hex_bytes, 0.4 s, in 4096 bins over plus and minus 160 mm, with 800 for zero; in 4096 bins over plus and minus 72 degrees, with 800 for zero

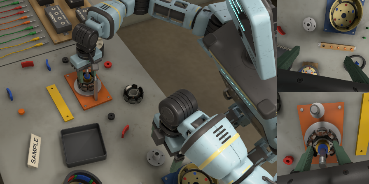R -117 955 868, 0 100 0, -77 0 -64, 49. L 147 811 467, -1 100 0, 41 1 -91, 110. Base. Camera 1029, 7 76 64, 100 -9 0

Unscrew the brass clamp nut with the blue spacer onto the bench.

8018017FC80280082AFEC800800800800800800000800800800
